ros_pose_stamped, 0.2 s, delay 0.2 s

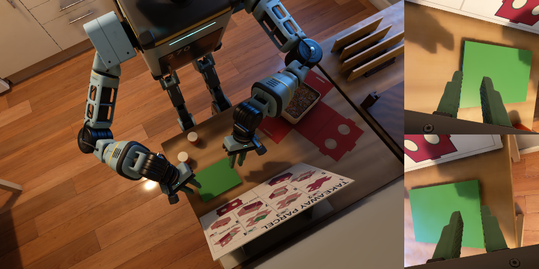R 548 -233 58, 32 36 -87, 11 -93 -35, 24. L 543 -62 63, 30 -38 -87, -13 -92 36, 24. Base. Camera 804 -209 1038, -39 9 -91, 46 88 -11
right_pose: {position: {x: 0.5484, y: -0.2331, z: 0.0580}, orientation: {x: -0.968, y: -0.025, z: -0.171, w: 0.183}}
right_gripper: {position: 0.0243}
left_pose: {position: {x: 0.5428, y: -0.0625, z: 0.0626}, orientation: {x: 0.967, y: -0.034, z: 0.164, w: 0.192}}
left_gripper: {position: 0.0241}
base: {forward: 0.0000, left: 0.0000, turn_left: 0.000}

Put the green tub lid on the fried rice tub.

right_pose: {position: {x: 0.5478, y: -0.2324, z: 0.0538}, orientation: {x: -0.972, y: -0.019, z: -0.141, w: 0.184}}
left_pose: {position: {x: 0.5432, y: -0.0640, z: 0.0577}, orientation: {x: 0.971, y: -0.029, z: 0.139, w: 0.194}}
base: {forward: 0.0000, left: 0.0001, turn_left: 0.000}
